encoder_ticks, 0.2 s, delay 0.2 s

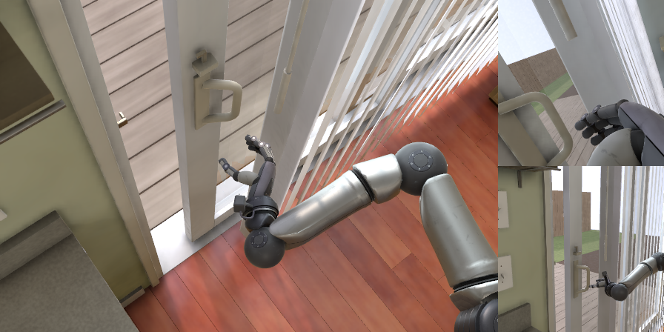R joints 89 34 74 108 14 111 13, 585 -137 1015, 96 -6 -26, -6 -100 0, 54, tips 12 6 104, 18 72 105, 3 73 105, -10 73 102. Torso joints 769. Camera 321 213 1985, 22 -33 -92, -72 -69 8
3065,2436,2887,3279,2206,3314,2196,54,12,6,104,18,72,105,3,73,105,-10,73,102,769

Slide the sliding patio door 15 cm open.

done
